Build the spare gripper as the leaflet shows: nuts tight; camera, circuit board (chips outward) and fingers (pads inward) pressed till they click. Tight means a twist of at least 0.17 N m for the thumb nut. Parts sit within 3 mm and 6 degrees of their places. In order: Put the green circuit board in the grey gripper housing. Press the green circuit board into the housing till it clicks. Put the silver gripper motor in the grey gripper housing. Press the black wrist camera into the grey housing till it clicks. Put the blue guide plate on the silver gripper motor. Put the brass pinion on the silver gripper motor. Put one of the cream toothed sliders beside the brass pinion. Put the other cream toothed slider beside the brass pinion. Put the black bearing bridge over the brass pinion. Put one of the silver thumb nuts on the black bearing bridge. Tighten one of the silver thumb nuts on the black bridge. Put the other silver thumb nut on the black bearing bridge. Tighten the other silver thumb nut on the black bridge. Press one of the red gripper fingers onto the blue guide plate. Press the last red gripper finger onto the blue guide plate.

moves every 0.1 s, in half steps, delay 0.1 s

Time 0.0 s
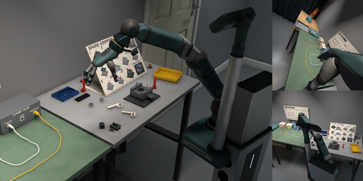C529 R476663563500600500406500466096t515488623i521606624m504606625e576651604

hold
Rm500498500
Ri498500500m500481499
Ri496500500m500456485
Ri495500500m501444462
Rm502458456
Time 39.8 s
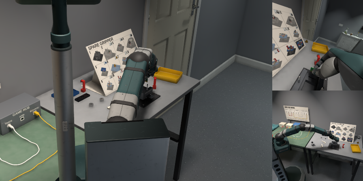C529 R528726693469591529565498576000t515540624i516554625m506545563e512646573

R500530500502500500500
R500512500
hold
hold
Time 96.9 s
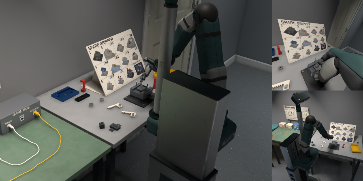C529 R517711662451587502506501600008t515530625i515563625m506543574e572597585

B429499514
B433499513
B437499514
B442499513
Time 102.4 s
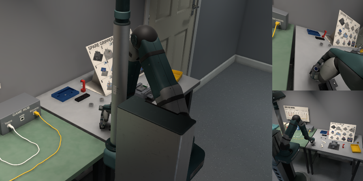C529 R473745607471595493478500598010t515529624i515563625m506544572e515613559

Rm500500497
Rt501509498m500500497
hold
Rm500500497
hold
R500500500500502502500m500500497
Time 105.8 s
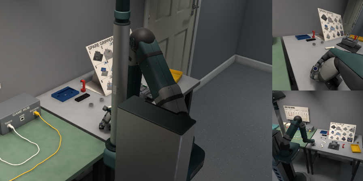C529 R474746607443582503506500600011t515528625i515564626m507544574e513617563

Rt501515495i503484495
Rm500500497
R500498500t501515496m500500497
R500488500m500500497
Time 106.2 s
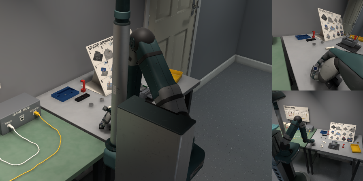C529 R474746607443582503506500600009t515529624i516563625m507544571e513617563

R500476500m500500497
R500468500m500500497
R500470500
R500482500m500500497
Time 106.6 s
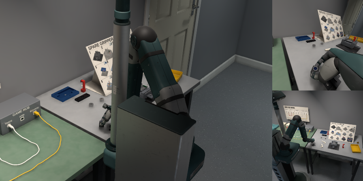C529 R474742607443582503506500600009t515529624i516563625m507544568e515614560

hold
Rm500500497
hold
hold
R505474505500502500500m500501499
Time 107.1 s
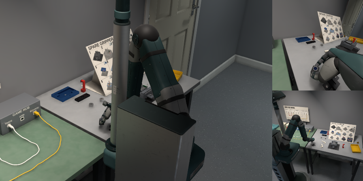C529 R474739607443582503506500600009t515529624i516563625m507544564e516612559

R514450512500504500500
R534440531500512500500
R553448553500518502500
R563454566502522502500
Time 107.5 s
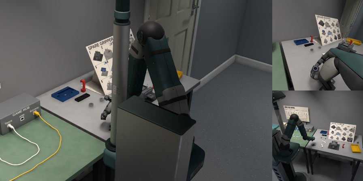C529 R477731610443582505510500600009t515529624i516563625m507545563e522607554

R566458569502522500500
R569458567500522500500
R570458569500522500500
R572460570502522500500
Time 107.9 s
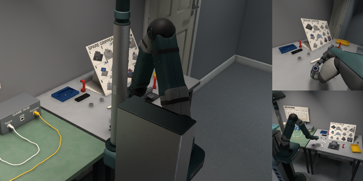C529 R489722624444582514525500597009t515529624i516563625m507545563e531603551

R572460572502520500500
R574466572502520500500
R574476574502520502500
R576486574502520502500
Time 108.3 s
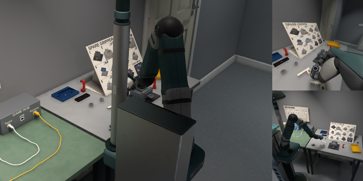C529 R503714639446581523538500592009t515529624i516563625m507545563e537601551

R578494575502518500500
R577498577502518500500
R577500577502518500500
R578500575502516500500
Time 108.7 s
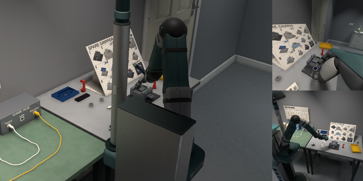C529 R518712655448580530551500586009t515529624i516563625m507545563e541604557

R574500570502516500500
R567504563502514502500
R556508555502512500500
R539520534t503515496
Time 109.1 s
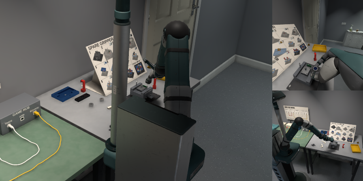C529 R532712670451579536560500580009t515529624i516563625m507545563e545610565

R522530516
R510522503500502500500
R504508501
hold
